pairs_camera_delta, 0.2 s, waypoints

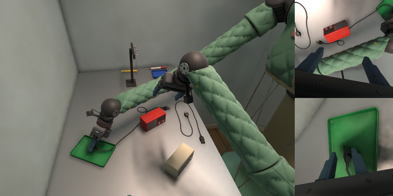R -253 226 849, -45 87 20, 12 -16 98, 33. L 77 -12 754, -33 44 84, -94 -18 -27, 88. Camera 743, 0 -78 -63

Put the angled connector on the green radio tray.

R: position x=+0 y=+0 z=+0 rotation rx=+0.0 ry=-0.1 rz=+0.1 grip=-1 | L: position x=+0 y=+0 z=+0
